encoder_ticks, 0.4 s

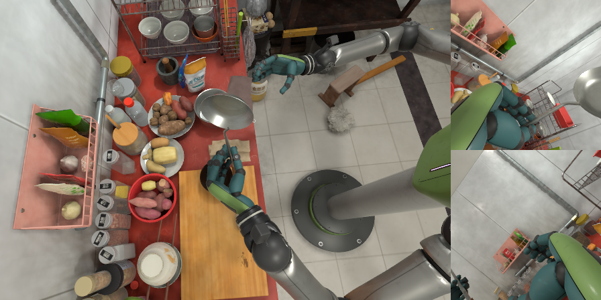R joints 55 31 -64 94 76 4 70, 609 61 326, -1 99 12, 99 -1 17, 72, tips 15 3 124, 21 90 125, 4 90 125, -12 91 122, -27 90 109. L joints 24 54 8 108 82 -48 79, 583 335 434, 42 -91 -4, -90 -42 13, 2, tips 16 -36 124, 22 -53 126, 4 -53 124, -12 -52 122, -27 -50 109. Camera 483 475 970, 19 -25 -95, -85 -52 -3
2668,2398,1315,3121,2914,2099,2849,72,15,3,124,21,90,125,4,90,125,-12,91,122,-27,90,109,2316,2661,2140,3281,2983,1497,2951,2,16,-36,124,22,-53,126,4,-53,124,-12,-52,122,-27,-50,109

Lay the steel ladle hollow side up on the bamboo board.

2671,2398,1312,3119,2911,2100,2852,72,15,3,124,21,89,125,4,90,125,-12,90,122,-27,92,108,2314,2786,2146,3233,2999,1381,2902,0,16,-51,119,20,-41,121,4,-50,123,-13,-50,121,-27,-50,109
